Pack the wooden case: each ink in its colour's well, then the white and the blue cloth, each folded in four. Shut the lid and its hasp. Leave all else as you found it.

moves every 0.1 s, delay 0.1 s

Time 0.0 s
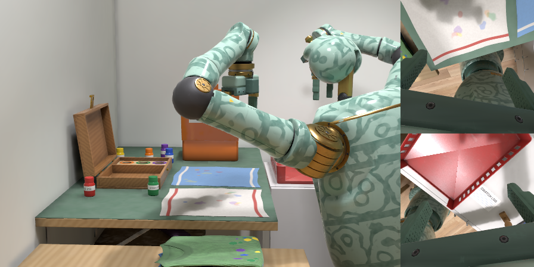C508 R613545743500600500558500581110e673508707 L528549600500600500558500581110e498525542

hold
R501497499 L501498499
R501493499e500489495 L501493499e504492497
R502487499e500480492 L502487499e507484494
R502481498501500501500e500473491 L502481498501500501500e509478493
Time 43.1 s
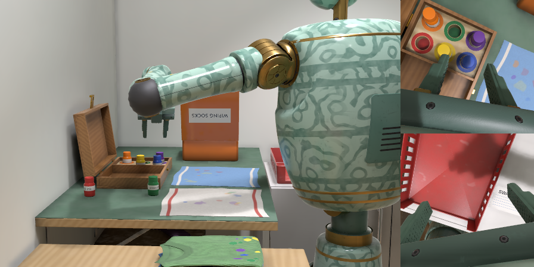C508 R616563734488597523589500547110e693529717 L466567680492584553599500515052e470528578

B494491564
B494491568
B494492565
B495493555
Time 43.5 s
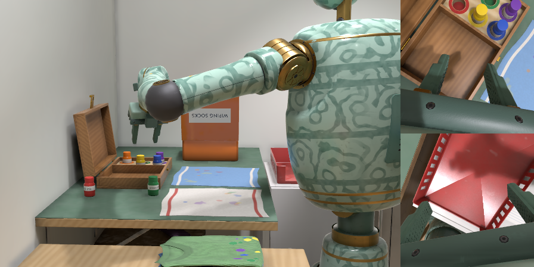C508 R598563734484597520579500562110e677529731 L460566654483584551595500532052e482528555

B496494543
B497496527
hold
hold
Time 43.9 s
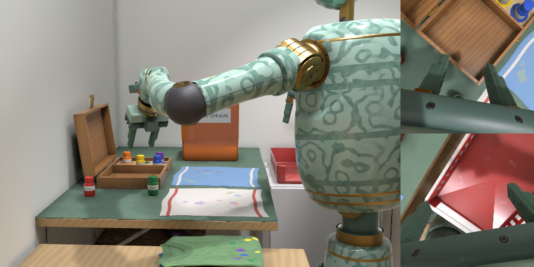C508 R585563731481597518570500572110e664529739 L459566634476584548590500544052e494528539

hold
hold
hold
L491503491500497500500
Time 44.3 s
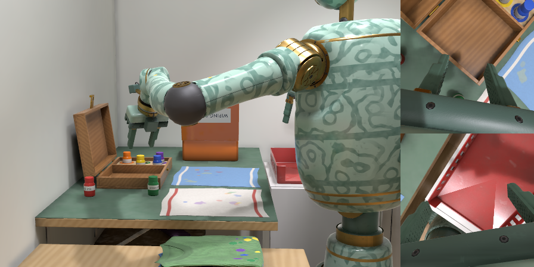C508 R586563732481597518570500571110e664529739 L459566634476584548590500544052e494528539

L479506482500493500500
L467510472500488500500
L460512466499486500500
L457514462499485500500
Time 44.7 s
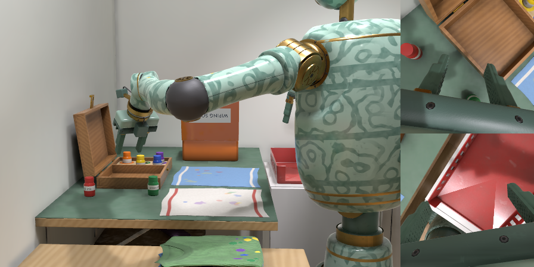C508 R586563731481597518570500571110e664529739 L449570626471584545583500555052e495526536

L458513463500485500500
L465511469500487501500
L475507478499490501500
L487504488
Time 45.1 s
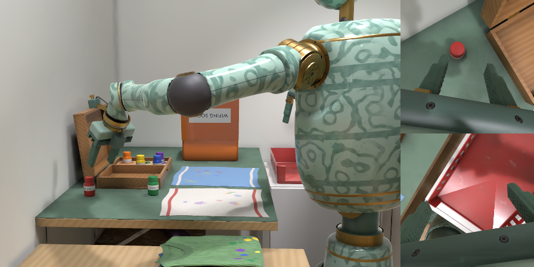C508 R586563731481597518570500571110e664529739 L433575612463585538571500570052e496523533

L496501496500498500500
hold
hold
L498505504500500500497
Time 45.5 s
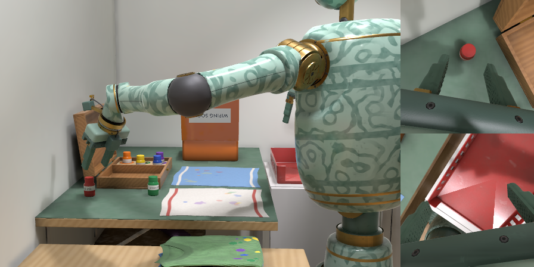C508 R586563731481597518570500571110e664529739 L431576610462585537569500573052e496523533

L494512507
L491518510500500500495
L491520510500500500492
L492519510
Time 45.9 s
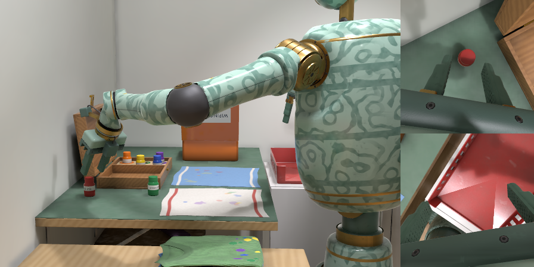C508 R586563731481597518570500571110e664529739 L428581614462585537569499573041e495529537

L493514508500500501500
L496507504
hold
hold
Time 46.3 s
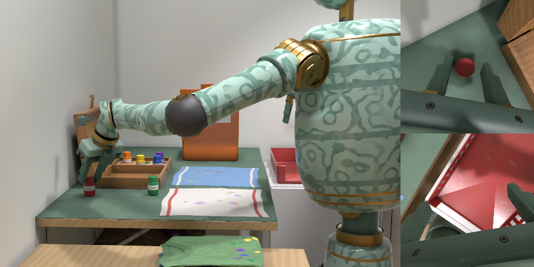C508 R586563732481597518570500571110e664529739 L425586616462585537569500572041e494535542

L501500500500500500494
hold
L500500500500500500465
L500500500
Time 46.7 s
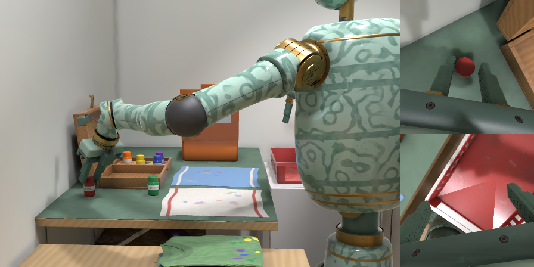C508 R586563732481597518570500571110e664529739 L425586616461585537569500572024e494535542

hold
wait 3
L505490500
L512477500
L518463504
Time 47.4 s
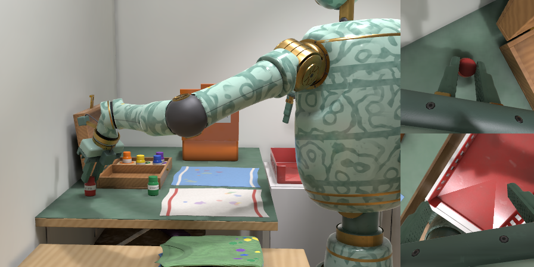C508 R586563732481597518570500571110e664529739 L426585616462585537569500572023e494534541

L522458511
L519465527
L514476543
L509489553
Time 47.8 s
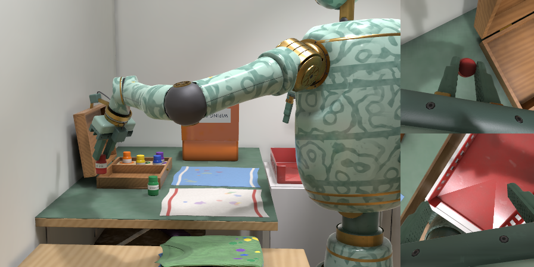C508 R586563731481597518570500571110e664529739 L434570621461585536569500572023e493529540

L506495557
L504498557
L504499556
L504499557
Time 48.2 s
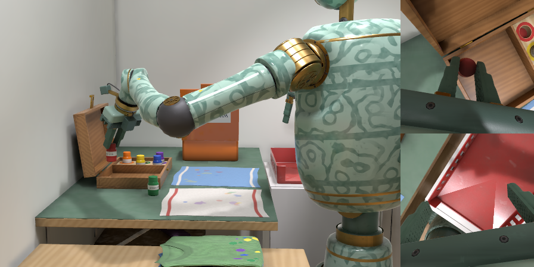C508 R586563732482597518570500571110e664529739 L437568641462585536569500572023e488539560

L504499556
L504499556501499501500
L504501555
L504508550
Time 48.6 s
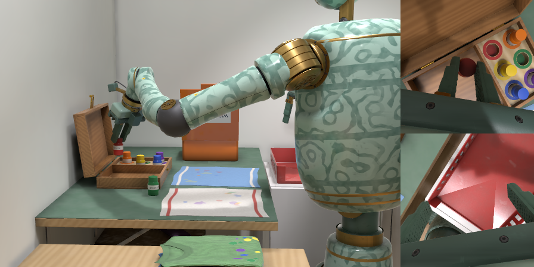C508 R586563732482597518570500571110e664529739 L439568668462585536569500573023e487541584

L503516541
L502523525
L501523510
L500516501
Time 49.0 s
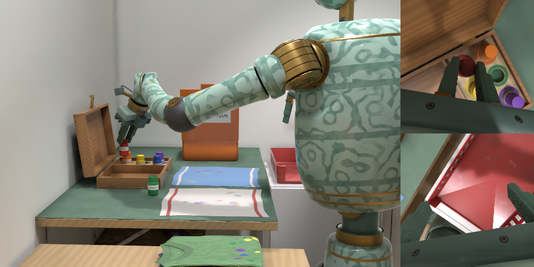C508 R586563732481597518570500571110e664529739 L440573686462585536568500573023e490542601

hold
hold
hold
hold
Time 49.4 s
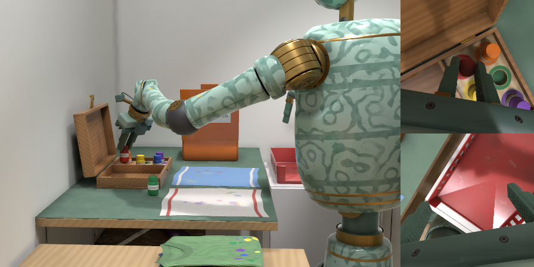C508 R586563732481597518570500571110e664529739 L440577686461585537568500573023e491543601

hold
L500499498
hold
L500499499
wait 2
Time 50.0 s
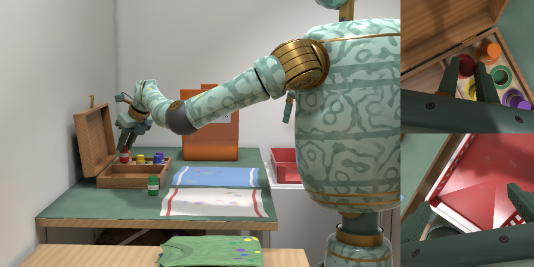C508 R586563732481597518570500571110e664529739 L440577686461585537568500573023e491543600

L500500500
L499502501
L499508501
L500513500
L501516499
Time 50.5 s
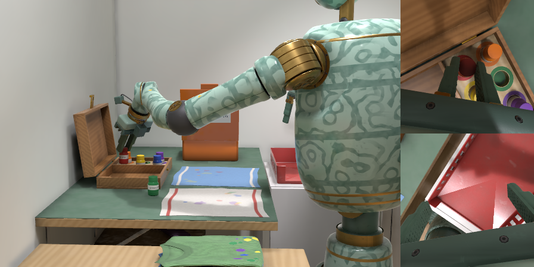C508 R586563732481597518570500571110e664529739 L439580686462585537568500573023e491544601

L501514499500501501500
L501508499
L501502499500500500500
hold
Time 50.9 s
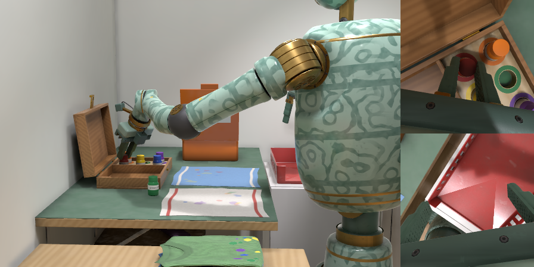C508 R586563732481597518570500571110e664529739 L439585686461584537569500572023e492546601

hold
L501499500500500500513
hold
L500498500
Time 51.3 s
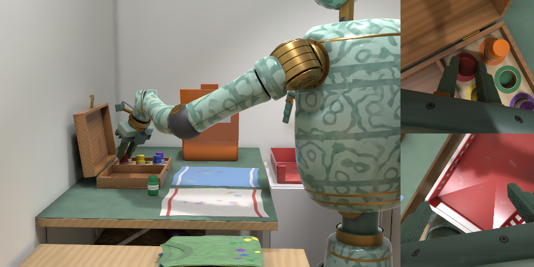C508 R586563732481597518570500571110e664529739 L440585686461584537569500573036e492546601

hold
L500498499
L501496499
L500489499
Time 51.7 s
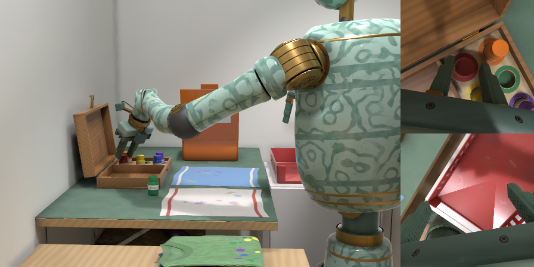C508 R586563732481597518570500571110e664529739 L439584686461584537569500573036e492546601

L500478499
L505475488499502499503
L514480470498504498500
L520489455497506497500
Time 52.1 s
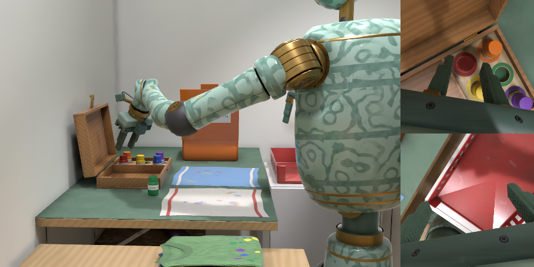C508 R586563732481597518570500571110e664529739 L441576683462585537570500571039e491544599

L523495448496507496500
L525500446496507496505
L525501445496508496500
L525502445496508496500
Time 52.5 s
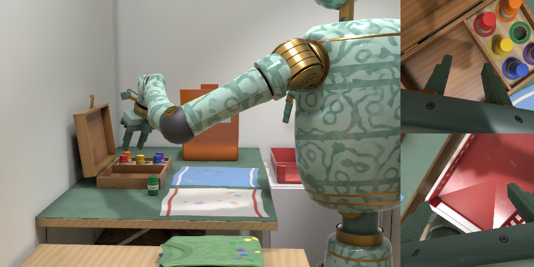C508 R586563732481597518570500571110e664529739 L451574661469588536577501564044e488545577

L525501445496508496500
L525501446496507496505
L525501445495507496500
L524501445496508497500
